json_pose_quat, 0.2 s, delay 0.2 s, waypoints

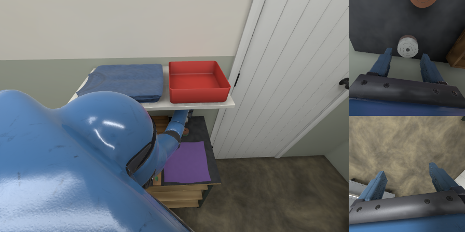R 517 -396 -7, 0 0 -100, 0 100 0, 94. L 576 564 62, 11 14 -98, -78 62 0, 63. Head 52 46. Camera 81 63 776, 43 55 -72, 78 -62 0
{"right": {"position": [0.517, -0.396, -0.007], "rotation": [0.000, 0.000, -1.000, 0.000], "gripper": 0.094}, "left": {"position": [0.576, 0.564, 0.062], "rotation": [0.081, -0.433, 0.897, 0.037], "gripper": 0.063}, "head": [0.899, 0.798]}

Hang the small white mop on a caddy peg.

{"right": {"position": [0.516, -0.396, -0.007], "rotation": [0.000, -0.003, -1.000, 0.000]}, "left": {"position": [0.576, 0.565, 0.058], "rotation": [0.082, -0.433, 0.897, 0.036]}, "head": [0.896, 0.800]}
